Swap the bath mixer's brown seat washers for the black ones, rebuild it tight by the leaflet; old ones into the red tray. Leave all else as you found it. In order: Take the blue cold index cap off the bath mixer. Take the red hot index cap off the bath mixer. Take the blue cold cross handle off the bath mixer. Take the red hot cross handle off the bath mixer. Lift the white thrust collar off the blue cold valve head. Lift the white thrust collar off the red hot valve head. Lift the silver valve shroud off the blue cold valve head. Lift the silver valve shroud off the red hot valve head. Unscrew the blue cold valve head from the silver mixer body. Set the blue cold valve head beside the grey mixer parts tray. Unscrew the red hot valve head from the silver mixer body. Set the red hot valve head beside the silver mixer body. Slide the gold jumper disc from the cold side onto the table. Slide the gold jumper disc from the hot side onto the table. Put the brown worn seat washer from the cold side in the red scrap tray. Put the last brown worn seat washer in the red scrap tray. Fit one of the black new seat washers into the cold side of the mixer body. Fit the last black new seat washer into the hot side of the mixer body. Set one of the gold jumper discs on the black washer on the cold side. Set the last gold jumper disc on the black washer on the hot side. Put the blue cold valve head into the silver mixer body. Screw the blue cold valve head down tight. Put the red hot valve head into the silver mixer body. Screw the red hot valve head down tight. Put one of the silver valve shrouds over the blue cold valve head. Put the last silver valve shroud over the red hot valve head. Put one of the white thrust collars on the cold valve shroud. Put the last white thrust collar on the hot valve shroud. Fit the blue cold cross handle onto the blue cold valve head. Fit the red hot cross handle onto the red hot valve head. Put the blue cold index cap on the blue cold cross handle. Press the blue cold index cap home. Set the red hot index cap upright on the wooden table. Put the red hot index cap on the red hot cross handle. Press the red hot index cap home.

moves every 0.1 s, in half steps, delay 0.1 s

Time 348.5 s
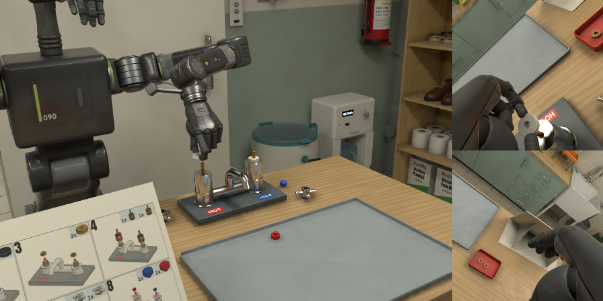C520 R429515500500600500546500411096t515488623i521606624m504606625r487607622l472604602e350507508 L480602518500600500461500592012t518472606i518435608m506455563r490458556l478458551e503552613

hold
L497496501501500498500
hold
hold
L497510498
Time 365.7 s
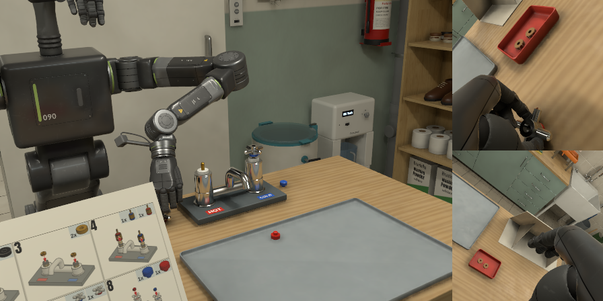C520 R429516500500600500546500411096t515488623i521606624m504606625r487607622l472604602e350507508 L455633503500600500487500599011t515472624i515436626m506456574r490460566l478461560e500561586

L499492502t502479493i504522491m500500497r500500497l501500497
L497486501t503471488i506530486
L497480501i505529487m500500497r500500497l501499497
L497480501m500500497r500500497
L497476501m500500497r500500497l500500498
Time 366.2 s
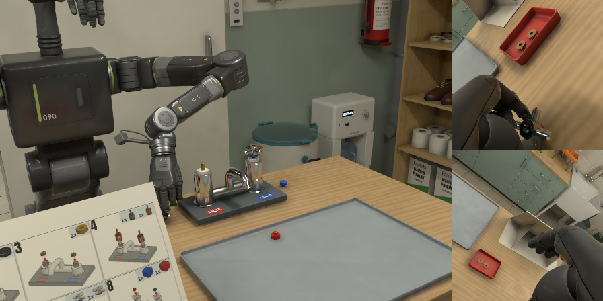C520 R429516500500600500546500411096t515488623i521606624m504606625r487607622l472604602e350507508 L455631503500600500487500599007t515470624i515439625m507456571r490460563l479461556e501560586

L497478501i505529487m500500497r500500497l500500498
L496484502
Lm500500497r500499497l500499498
L497496501
Lt503472489m500500497l500499498
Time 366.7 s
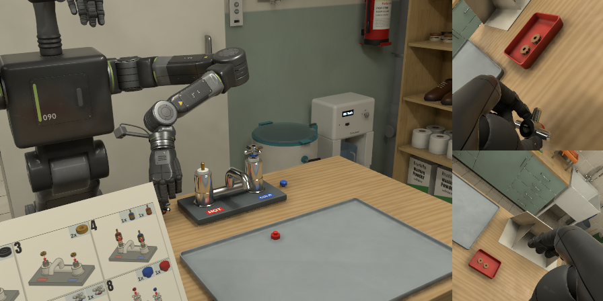C520 R429516500500600500546500411096t515488623i521606624m504606625r487607622l472604602e350507508 L455627504500600500487500599007t515470624i516438625m507456567r490460558l479460553e501559587

Lr499499499
L497490501
L501476503m500499499r500498499l500499499
L510458507500504500500e505472522
L525438516500510500500
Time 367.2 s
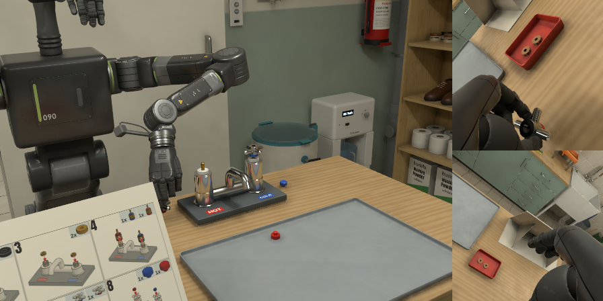C520 R429516499500600500546500411096t515488623i521606624m504606625r487607622l472604602e350507508 L455626504500600500487500599008t515470624i516438625m507456563r490458556l478459551e501558588

L542426523501518498500
L556422532500524500500
L564422534500526500500
L567422537500528500500
L560430532501528498500
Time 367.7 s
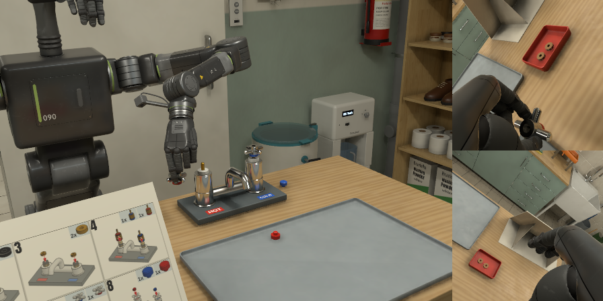C520 R429515500500600500547500411096t515488623i521606624m504606625r487607622l472604602e350507508 L467608510500600500503500600008t515470624i517438625m507455563r490457556l478458551e503552605

L552440530500524500500t504472489
L541462525500518500500
L527486518500512500500
L513502509501508498500
hold
